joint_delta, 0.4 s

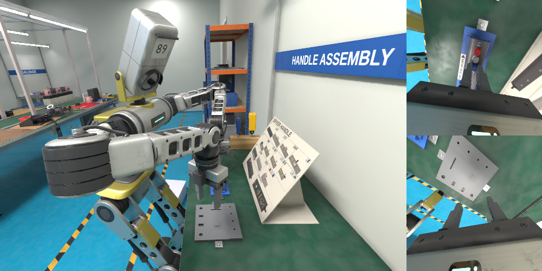R joints 113 55 -111 126 -81 81 5, 350 -200 140, 0 0 -100, 89 -46 0, 56. L joints 104 43 -116 131 87 -71 11, 314 142 73, 0 0 -100, 97 25 0, 12. Torso joints 334. Base. Camera 466 -655 524, -25 90 -35, 97 25 -4

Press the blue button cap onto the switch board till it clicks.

L493499496499491504502495 B500500500
